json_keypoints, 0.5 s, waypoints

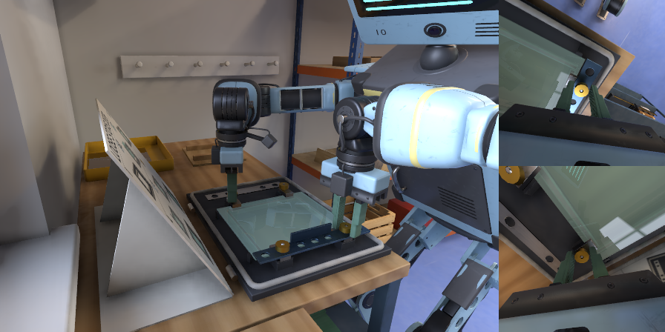R 558 -151 54, 0 0 -100, 39 92 0, 29. L 419 78 59, 1 0 -100, -23 97 0, 29. Base. Camera 812 467 372, -41 -84 -35, -90 43 1
{"right": {"points": [558.7, -150.9, 174.3, 548.7, -173.5, 54.3, 568.1, -128.4, 54.3]}, "left": {"points": [418.2, 77.8, 178.9, 413.2, 102.2, 58.9, 424.5, 54.4, 58.8]}, "base": [0.0, 0.0, 0.000]}

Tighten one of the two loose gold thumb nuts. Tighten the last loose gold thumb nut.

{"right": {"points": [558.4, -151.0, 174.2, 574.7, -168.7, 54.1, 541.8, -132.3, 54.3]}, "left": {"points": [418.3, 77.5, 179.3, 394.7, 83.6, 59.2, 442.8, 73.8, 59.3]}, "base": [-0.1, 0.6, 0.000]}
